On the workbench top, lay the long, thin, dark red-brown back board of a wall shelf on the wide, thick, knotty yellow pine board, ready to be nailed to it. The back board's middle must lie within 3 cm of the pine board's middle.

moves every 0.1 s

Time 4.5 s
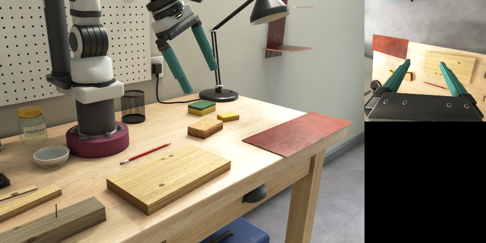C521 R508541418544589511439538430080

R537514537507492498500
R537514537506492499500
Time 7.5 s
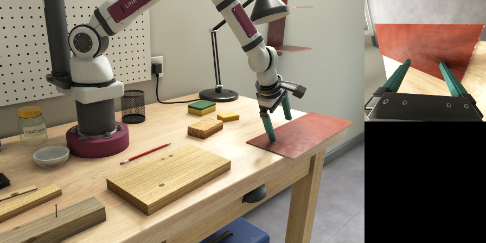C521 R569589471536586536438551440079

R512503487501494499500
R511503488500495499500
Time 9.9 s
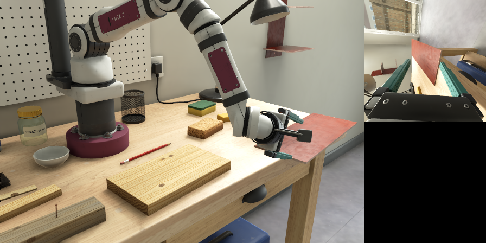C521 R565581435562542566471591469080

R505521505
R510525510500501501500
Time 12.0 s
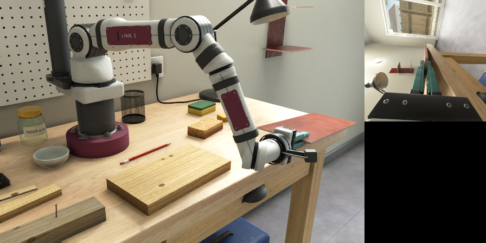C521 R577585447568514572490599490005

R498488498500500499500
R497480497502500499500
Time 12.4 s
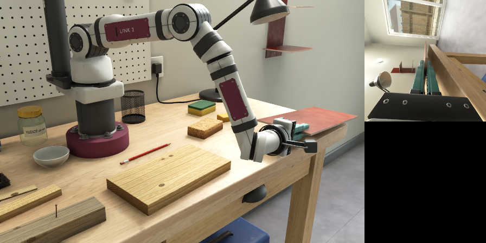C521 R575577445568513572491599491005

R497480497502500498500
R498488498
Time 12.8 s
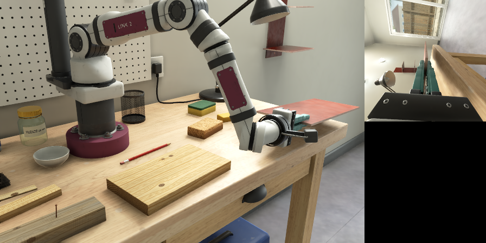C521 R574572444568512572492599491005

R500500500502500499500
hold
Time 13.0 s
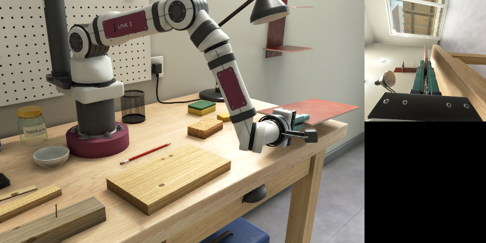C521 R574572444568511572492599492005

R501499500502500499500
hold
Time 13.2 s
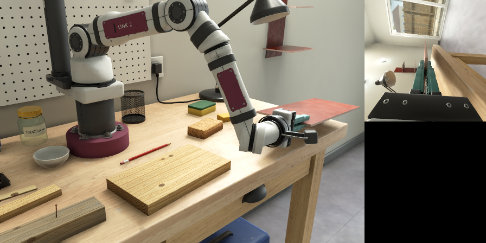C521 R574572444568511572493599492005

R500499501502500499500
hold
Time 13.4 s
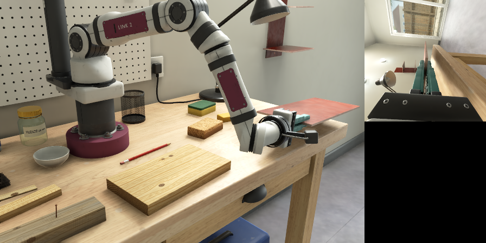C521 R575572445568511572493599492005

R498499499
R487498492
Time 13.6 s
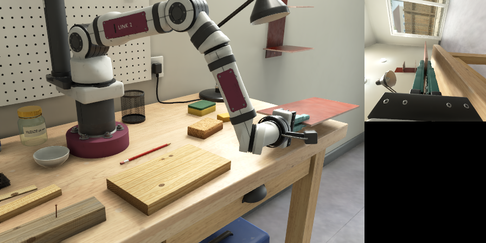C521 R574572444568510572493599493005

R475498484
R465498478
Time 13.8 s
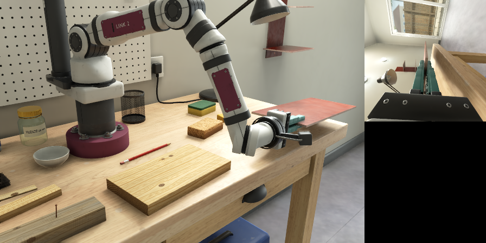C521 R571572442568510572493599492005

R458498474
R455498472
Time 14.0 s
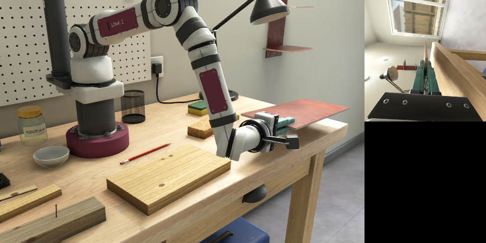C521 R560571436568510573493599492005

R454498472501500500500
R454498472
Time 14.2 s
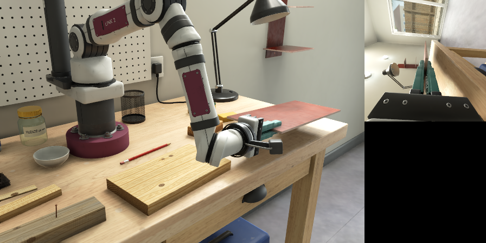C521 R550571429568511573492599492005

R454498472
R454498472
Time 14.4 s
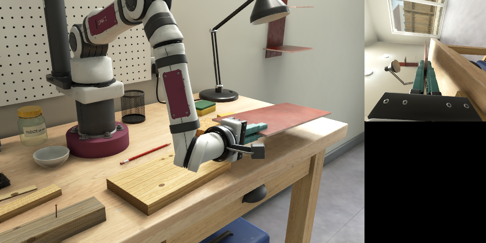C521 R541571423568511573492599492005

R454498472
R454498472500500500500
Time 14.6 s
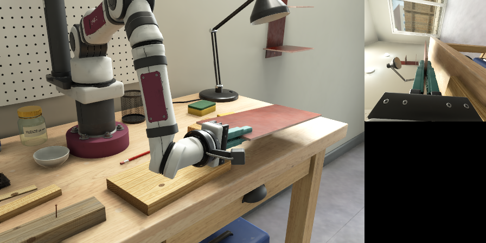C521 R531570417568511573492599492005

R454498472
R454497472
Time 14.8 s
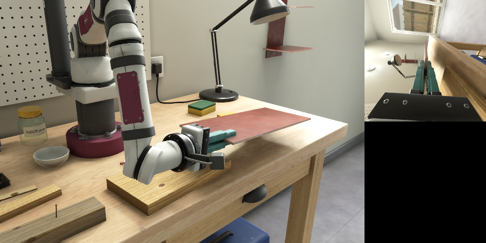C521 R521570411567512573492599491005

R454498472
R454498472
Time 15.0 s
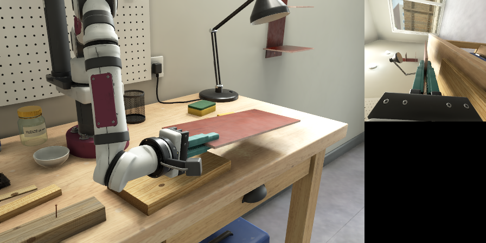C521 R513569406567512573492599491005

R454498472501501500500
R455499473
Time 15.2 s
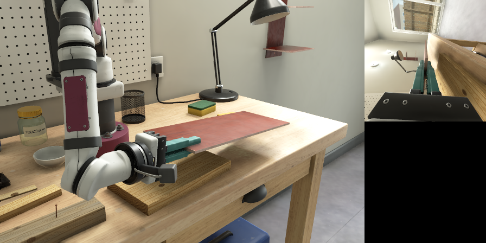C521 R504569400567512573492599491005

R456500473500501500500
R459502474
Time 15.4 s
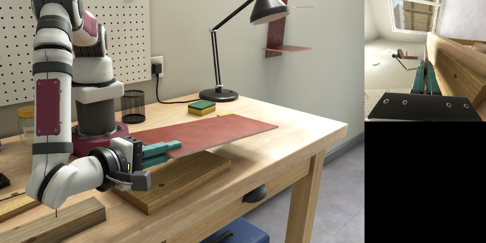C521 R492569393567513573491599491005

R463505476500501500500
R470511480500501501500
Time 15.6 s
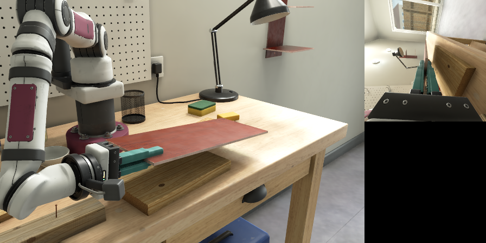C521 R486570388567513573491599490005

R478516484499501502500
R486518489499500502500
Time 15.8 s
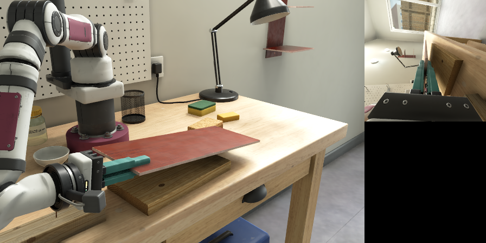C521 R479573384567516573489599489005

R491517493499500501500
R495511497
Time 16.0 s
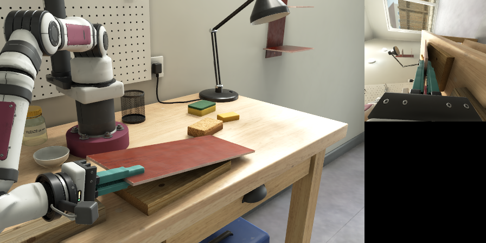C521 R477577382566518573487598487005

R499504499
R500500500501500500500
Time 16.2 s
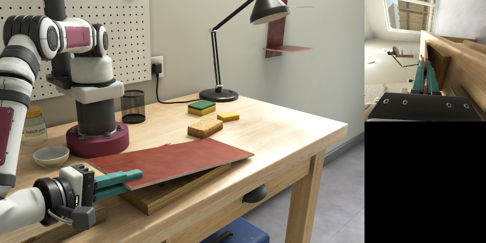C521 R476578381567518572487598487005

hold
hold
